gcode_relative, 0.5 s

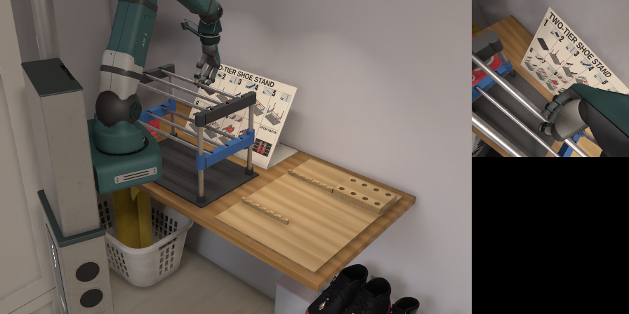R 413 263 298, -57 -20 -80, 75 26 -60, 9, tips 16 33 124, 24 58 126, 7 58 125. Base. Camera -290 -1239 929, 43 76 -48, 88 -48 2

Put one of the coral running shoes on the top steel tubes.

G91 G1 X0.0 Y0.0 Z0.0 A0.0 B0.0 C0.0 S46.0
M100 (thumb) -0.1 -17.1 0.2
M100 (index) -0.2 19.0 0.1
M100 (middle) 0.1 19.5 0.2
